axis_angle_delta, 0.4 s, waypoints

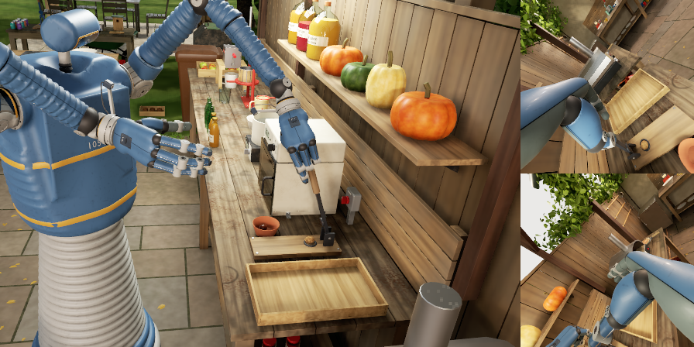R 627 -16 520, 50 86 -15, 85 -51 -10, 154, tips 26 -17 196, 37 167 199, 7 168 200, -22 168 194. L 786 376 326, 26 22 -94, -70 72 -2, 23, tips 26 -40 198, 28 -109 200, 11 -69 119, -18 -65 106. Camera 1444 -928 1018, -48 76 -44, 82 57 7

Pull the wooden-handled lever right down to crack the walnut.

right position: 0.3 0.2 -0.2; rotation: 0.03 -0.33 0.94 0.2
left position: 4.3 4.4 -0.2; rotation: 0.44 0.89 0.13 0.6; gripper: 2.3; thumb: 0.0 0.0 0.0; index: 0.0 0.0 0.0; middle: 0.0 0.0 0.0; ring: 0.0 0.0 -0.1
